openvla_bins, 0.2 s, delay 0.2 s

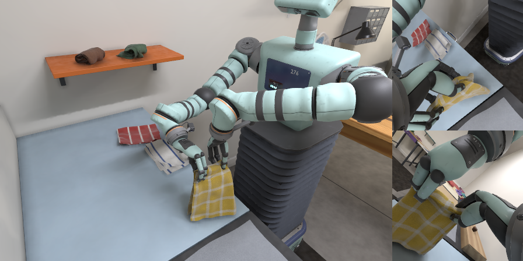R 10 128 657, 22 96 17, 52 3 -85, 1, tips 14 35 103, 17 49 105, 3 48 104. L 76 106 697, 23 96 17, 52 3 -85, 0, tips 14 -35 102, 18 -49 104, 4 -48 104. Base. Camera 1414, 3 -84 -53

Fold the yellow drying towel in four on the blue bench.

122 125 136 127 128 128 0 128 128 128 128 128 128 128 128 128 122 125 135 126 128 128 0 128 128 128 128 128 128 128 128 128 128 128 128
